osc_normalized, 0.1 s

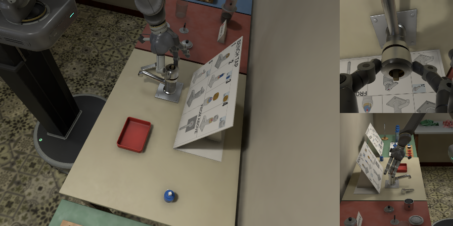R 599 37 142, 34 -4 -94, 19 98 2, 52, tips 0 -38 175, 30 99 174, 0 37 177, -30 99 174. Camera 695 -588 786, -7 54 -84, 97 24 8

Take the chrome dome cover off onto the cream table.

[-0.001, 0.000, 0.092, 0.000, 0.000, 0.000, 0.51, 0.000, 0.000, 0.000, 0.000, 0.000, 0.000, 0.000, 0.000, 0.000, 0.000, 0.000, 0.000]
